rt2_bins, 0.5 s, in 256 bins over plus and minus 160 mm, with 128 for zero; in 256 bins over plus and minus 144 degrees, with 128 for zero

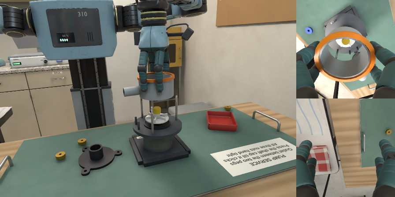R 471 -234 243, 0 0 -100, 0 100 0, 112, tips 19 -66 131, 19 66 131, -19 66 131, -19 -66 131. L 500 242 203, 0 1 -100, 91 -41 0, 77, tips 19 45 131, 19 -48 131, -19 -48 131, -19 45 131. Base. Camera 966 146 322, -93 15 -33, 17 98 -4

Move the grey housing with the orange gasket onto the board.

0 128 128 128 128 128 128 0 128 128 128 128 128 128 128 128 128 128 128 128 96 94 131 128 128 128 112 128 128 128 128 128 128 128 128 128 128 128 128 128 128 128
